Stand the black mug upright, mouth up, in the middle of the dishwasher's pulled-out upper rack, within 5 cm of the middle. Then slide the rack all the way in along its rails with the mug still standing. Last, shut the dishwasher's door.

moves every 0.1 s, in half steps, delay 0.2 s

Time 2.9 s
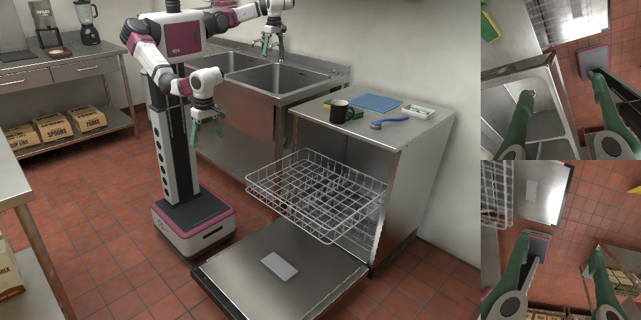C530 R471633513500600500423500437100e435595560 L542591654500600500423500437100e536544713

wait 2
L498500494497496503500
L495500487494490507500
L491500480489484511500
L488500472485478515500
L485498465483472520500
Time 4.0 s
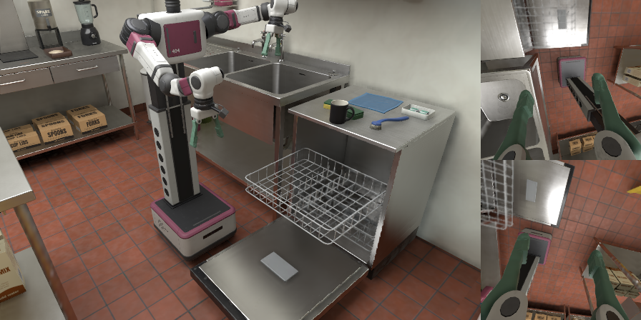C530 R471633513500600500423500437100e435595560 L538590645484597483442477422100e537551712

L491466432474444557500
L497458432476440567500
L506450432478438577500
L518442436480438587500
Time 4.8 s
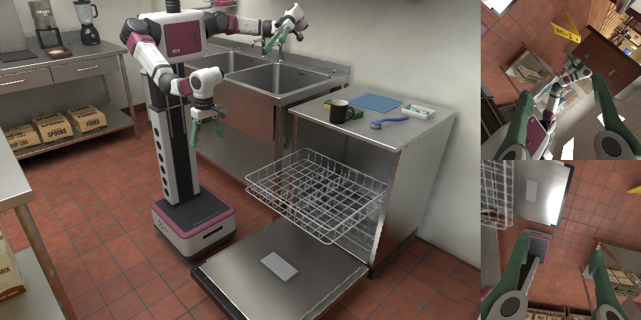C530 R471633513500600500423500437100e435595560 L539572618450544425560455434100e539572706

L606458479486462636500
L623476489483468644500
L640502497477472651500
L654534493475474654500
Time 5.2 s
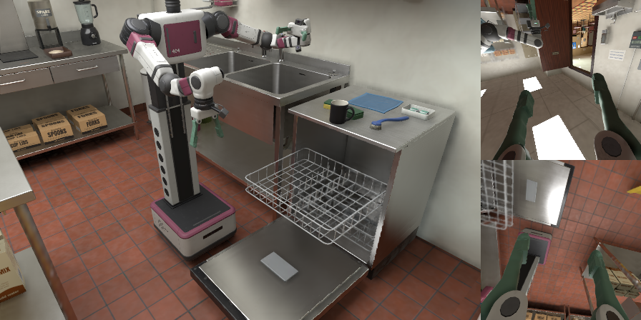C530 R471633513500600500423500437100e435595560 L558560610464492407588529463100e537586700

L652564485473472646500
L632584474478466622500
L601588466489464596500
L572578465498464572500
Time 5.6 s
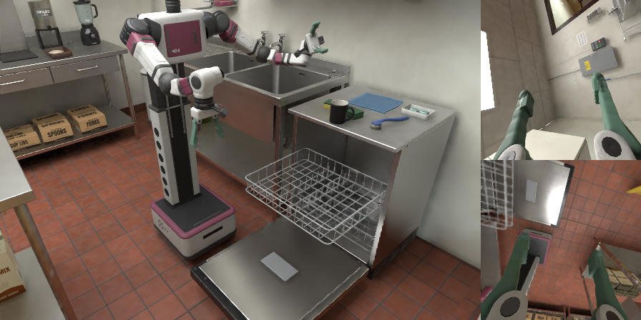C530 R471633513500600500423500437100e435595560 L590566609514460409519591463100e531601690

L552560469507462551500
L537542475513460536500
L531528487516460528500
L531528502513462531500
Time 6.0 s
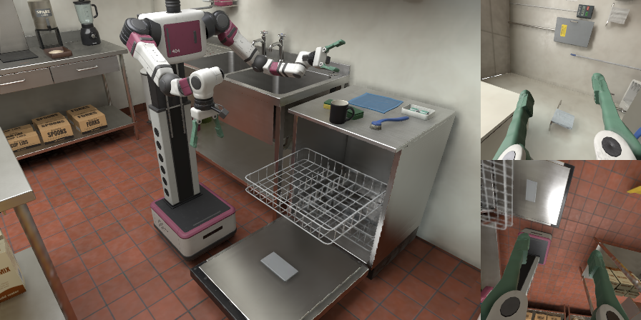C530 R471633513500600500423500437100e435595560 L607583601556477421476587457100e527608678

L533538516503464542500
L533556527491464556500
L532570534480462565500
L522580536475462569500
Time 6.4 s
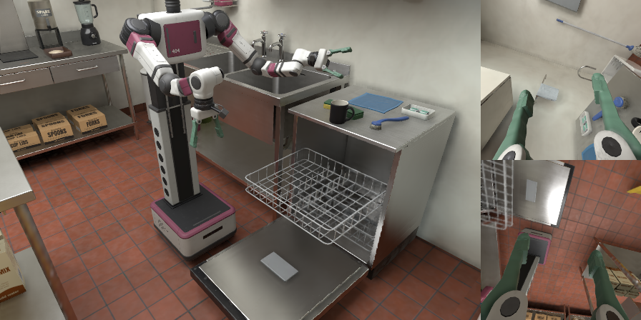C530 R471633513500600500423500437100e435595560 L615591601579501439465583456100e526609671

L510582535473462570500
L498580531476460567500
L486574528480462561500
L477566523484466555500
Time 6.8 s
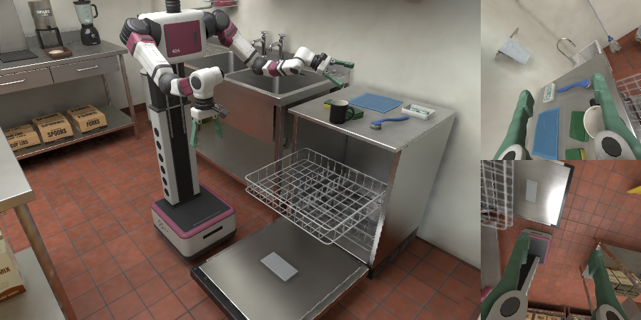C530 R471633513500600500423500437100e435595560 L620608608584535459447548431100e527607666

L474558522486468549500
L473548518490470543500
L472540516493474535500
L472532512495478530500
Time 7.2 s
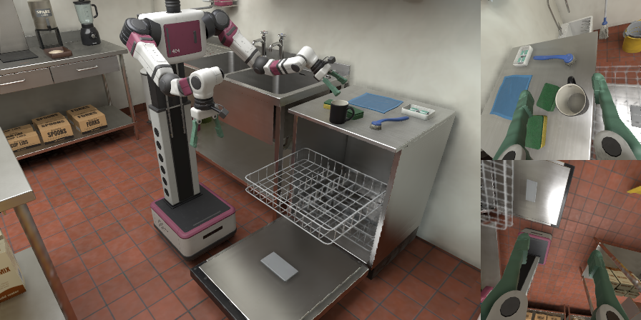C530 R471633513500600500423500437100e435595560 L615623614572564474454516413100e529606663

L476524510496482526500
L482518508497486519500
L487512505499490513500
L492506501
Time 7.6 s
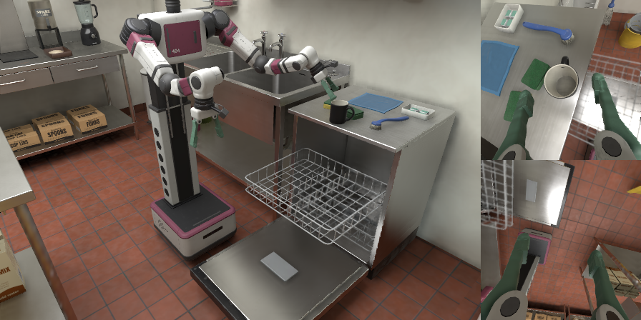C530 R471633513500600500423500437100e435595560 L610630616559578482468502405100e529604661

L496502502501498502500
hold
L500498500
hold
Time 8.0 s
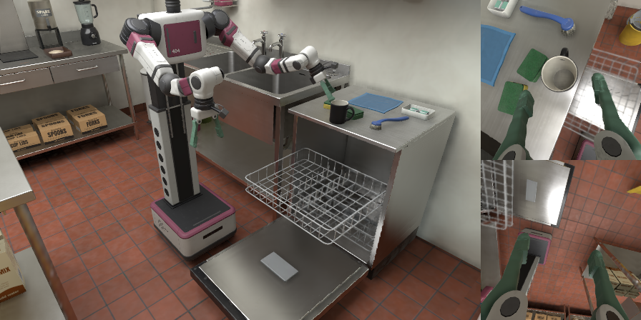C530 R471633513500600500423500437100e435595560 L608632617555582485473500404100e529604660

hold
hold
L510516498
L522532495
L529542492
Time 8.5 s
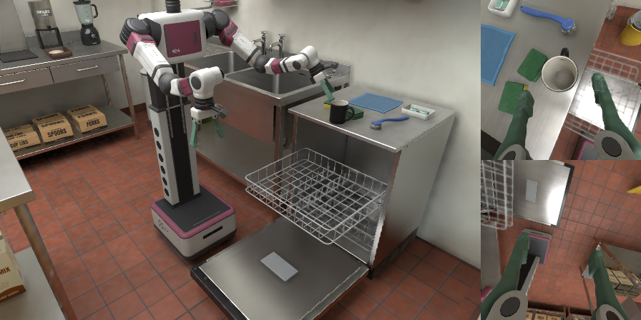C530 R471633513500600500423500437100e435595560 L608632617555582485473500404100e530604660

L531546491
L528542490
L525536492498500501460
L519530494498500501460
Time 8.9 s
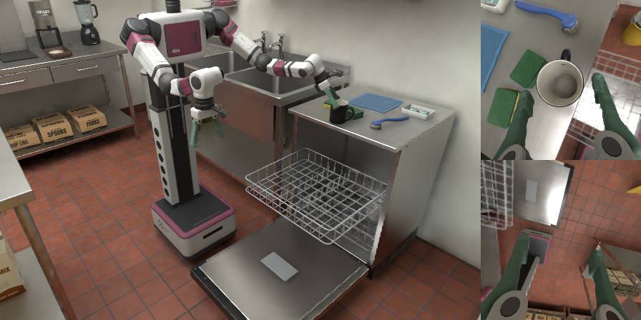C530 R471633513500600500423500437100e435595560 L614642616555582485473500404100e530601655

L516522496499500498460
L507512497
L502504499500500500460
L501500502500500500460
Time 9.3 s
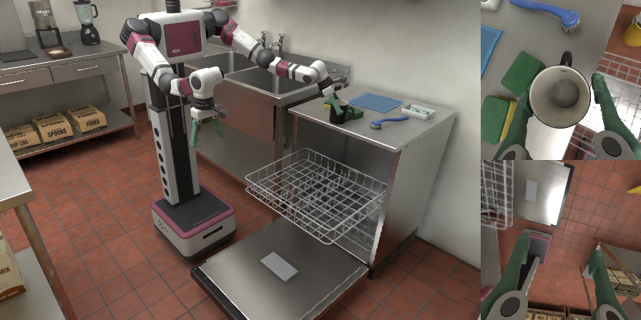C530 R471633513500600500423500437100e435595560 L618647614555582484473500404096e532595648

L501500502500500500490
L501500502500500500490
L500500500500500500490
hold
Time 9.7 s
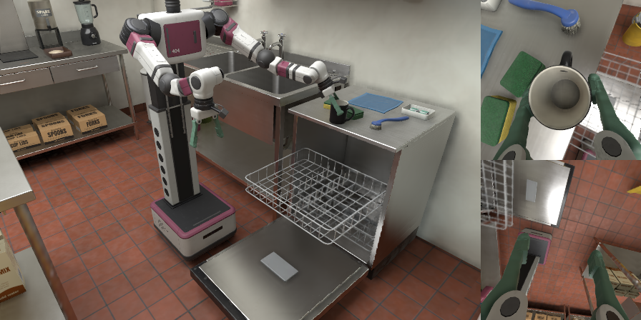C530 R471633513500600500423500437100e435595560 L619648614555582484473500404089e532594647

hold
L498472501
L493444494500502500500
L475436476500508500500
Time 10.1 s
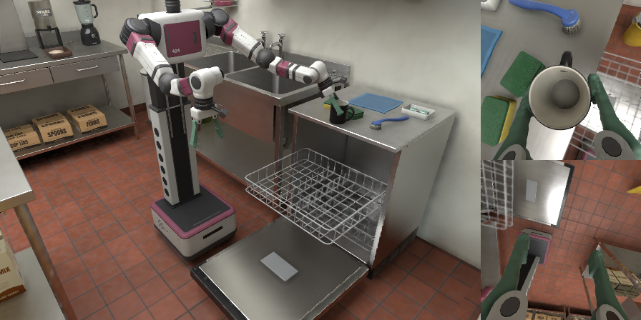C530 R471633513500600500423500437100e435595560 L618647614555582484473500404089e532594647

L451446456500514500500
L431470436499518498500
L424496424499524498500
L431500421500530500500
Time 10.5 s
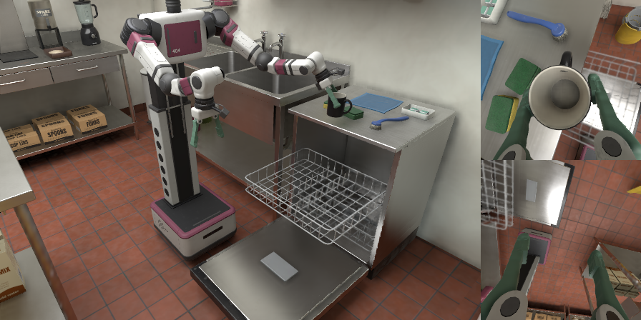C530 R471633513500600500423500437100e435595560 L611636608554582481466500406089e531598651

L443492422498532501500
L461486440498528501500
L477486462500520500500
L490490482500510500500
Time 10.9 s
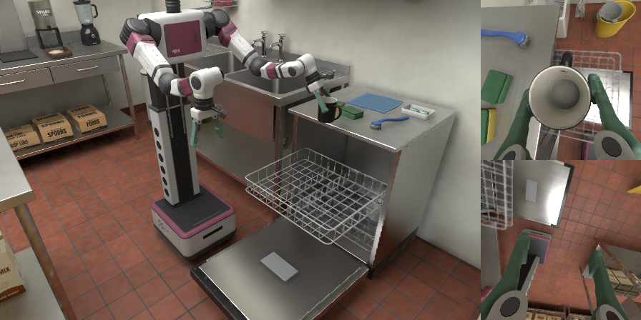C530 R471633513500600500423500437100e435595560 L597636591548582469447500415089e524603646

hold
hold
hold
hold
hold
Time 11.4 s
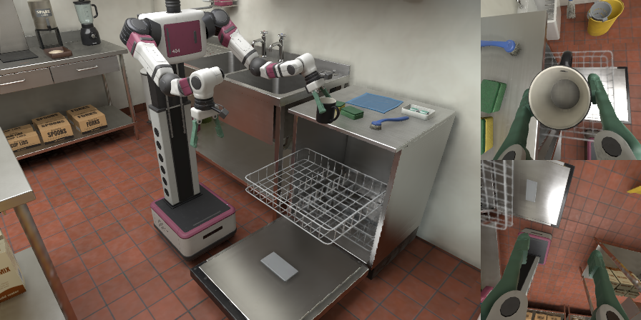C530 R471633513500600500423500437100e435595560 L596635588546582466441500419089e524603644

L498496501
hold
L498496501
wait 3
R498504501 L498502501
R498510501e500512500 L498508501e498514501
R498520501e500522500 L498518501e501524502
R500526500e500530500 L498526501e501530502
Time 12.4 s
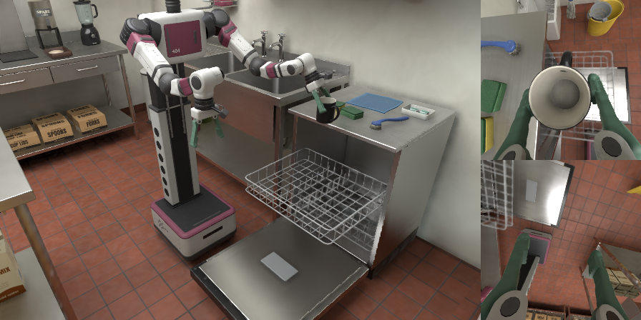C530 R471633513500600500423500437100e435595560 L596635588546582466441500419089e524603644

R500534500e500534500 L500532500e500536500
R498540501e500540500 L500538500e500542500
R498548501e498544501 L497544499e498544501
R498550501e499544503 L497548499e498544501
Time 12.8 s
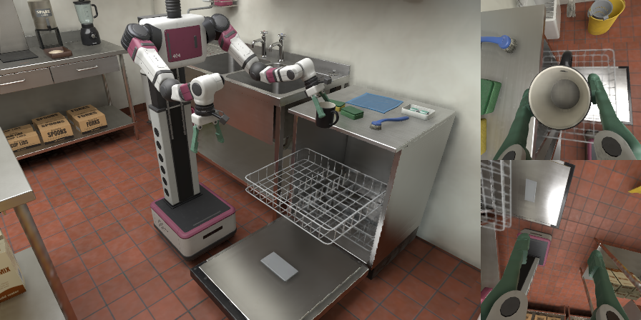C530 R471639513500600500423500437100e435601560 L596641588546582466441500419089e524609644

R498548501e499544503 L498546501e498544501
R498542501e500542500 L499540503e501542502
R498540501e500540500 L498536501e501542502
R500540500e500540500 L498536501e500542500
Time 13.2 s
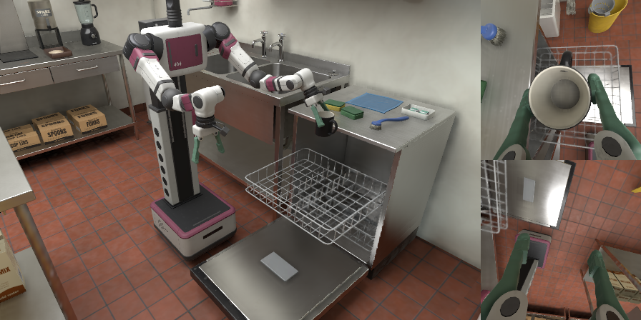C530 R471650513500600500423500437100e435611561 L596652588546582466441500419089e523619644

R500540500e500542500 L498538501e500542500
R498542501e500542500 L500540500e500542500
R498540501e500542500 L500538500e501542502
R498540501e500542500 L498538501e501542502
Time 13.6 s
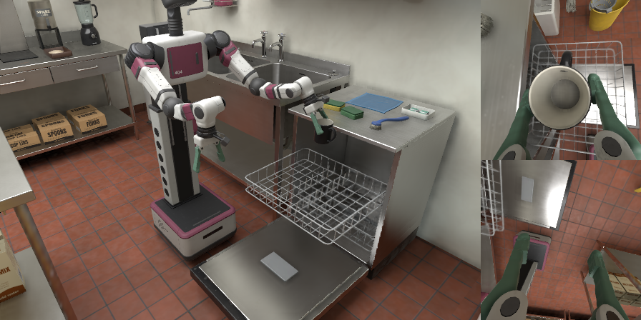C530 R471659513500600500423500437100e435620560 L596661588546582466441500419089e523628644

R498538501e500540500 L498536501e501542502
R498542501e500542500 L498540501e498542501
R500540500e500540500 L498538501e500542500
R500542500e500540500 L500540500e501542502
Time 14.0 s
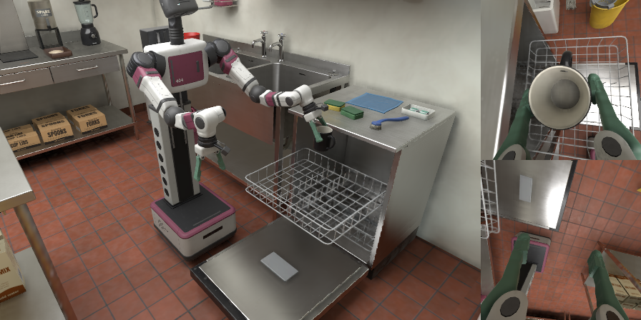C530 R471669513500600500423500437100e435630561 L596670588546582466441500419089e523637644

R498540501e500542500 L500538500e501542502
R498540501e500542500 L498538501e501542502
R498540501e500542500 L498538501e499542503
R498542501e500542500 L498540501e498542501
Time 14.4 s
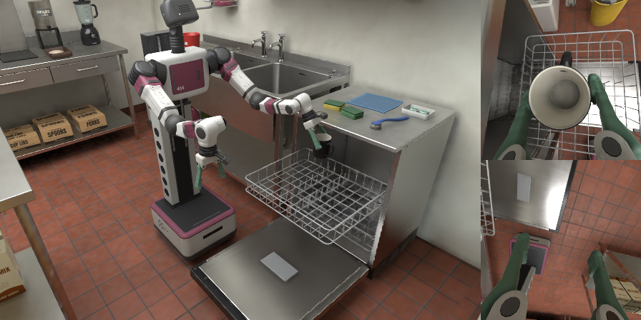C530 R471678513500600500423500437100e435639561 L596680588546582466441500419089e523646644

R500542500e500542500 L498540501e500542500
R500540500e500542500 L500538500e501542502
R500540500e500542500 L500538500e501542502
R498540501e500542500 L498538501e501542502
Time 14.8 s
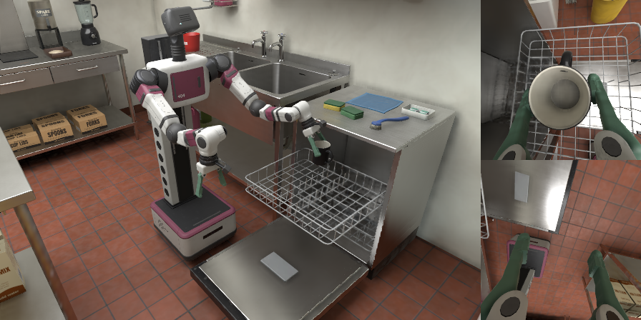C530 R471687513500600500423500437100e435648561 L596689588546582466441500419089e523656644

R498540501e500542500 L498538501e499542503
R498540501e500542500 L498538501e500542500
R498540501e500542500 L500538500e500542500
R500540500e500542500 L500538500e501542502
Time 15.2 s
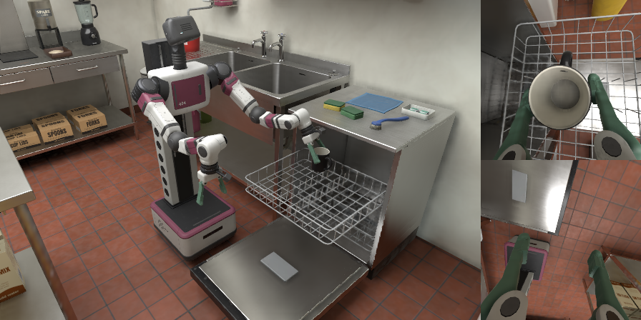C530 R471696513500600500423500437100e435657561 L596698588546582466441500419089e523665644

R500536500e500540500 L498534501e501542502
R500528500e501536497 L498526501e503538501
R498520501e499526498 L498518501e503528501
R498512501e500514500 L500508500e500514500
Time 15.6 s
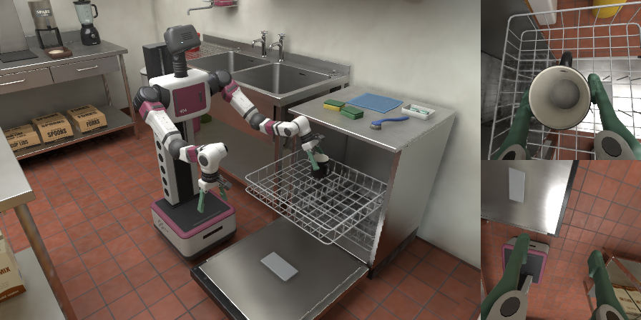C530 R471705513500600500423500437100e435667560 L596707588546582466441500419089e523674644

hold
hold
L498500501
L496510500500492500500
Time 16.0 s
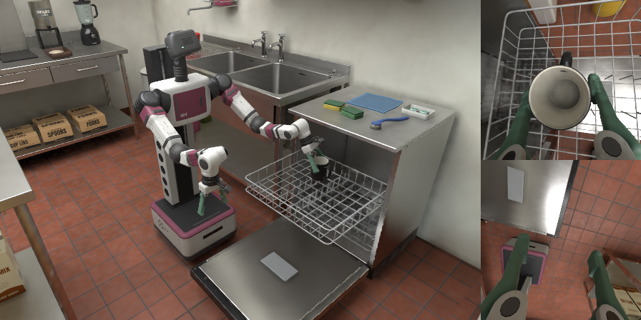C530 R471708513500600500423500437100e435670560 L596709588546582466441500419089e524678644

L493520499500486500500
L493536499499488498500
L494550501499492498500
L496560502
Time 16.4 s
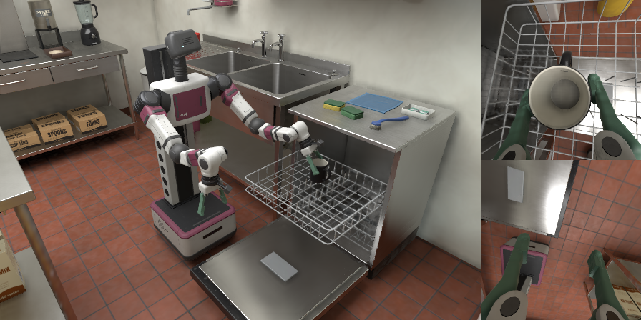C530 R471708513500600500423500437100e435670560 L595713587548582469447500415089e522679643

L498562501
L498552501
L498538501
L498528501
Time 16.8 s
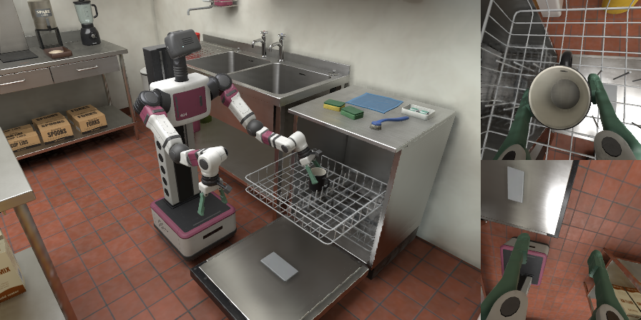C530 R471708513500600500423500437100e435670560 L594726587549582470449500414089e519681641

L498522501500500500511
L500512500
hold
hold
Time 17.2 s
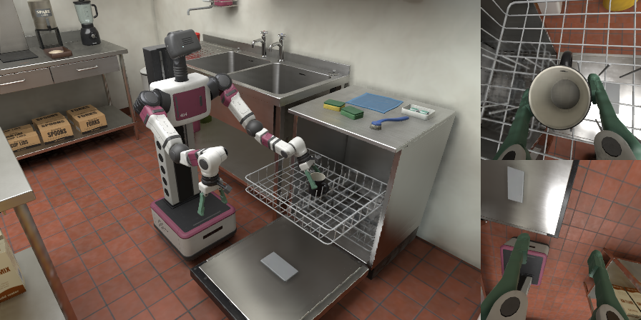C530 R471708513500600500423500437100e435670560 L595732587550582470449500414089e518680640

hold
hold
hold
hold
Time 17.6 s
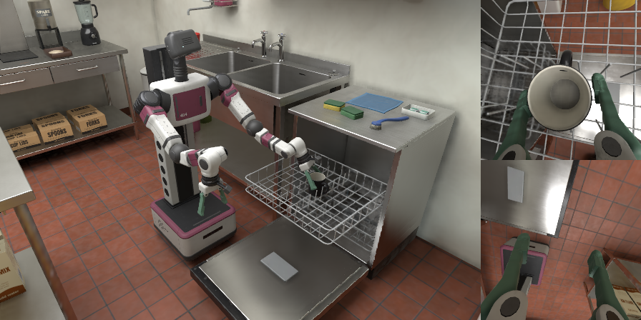C530 R471708513500600500423500437100e435670560 L594733587549582470449500414100e519680640

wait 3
R496520495500494496460 L488476507
R490542491502490490460 L474452515
R483564490505484487460 L465438519
R480578489506480482500 L457432516501502502460
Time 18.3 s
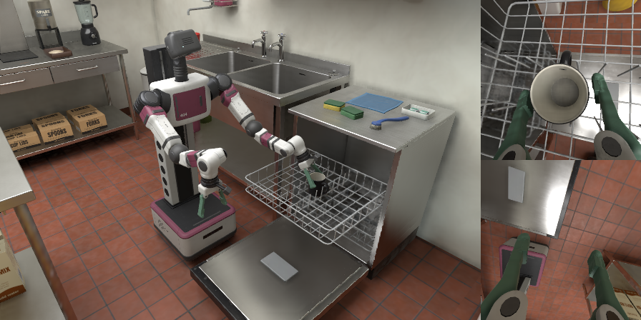C530 R470711513502600500424502434100e434671560 L593729588549582470449500414100e518682641

R475590493504478479500 L442446496501506506460
R473594498503478477460 L427464472500510511460
R469592504504478474460 L419480452500512515500
R467590510502478473460 L415492438501516517460
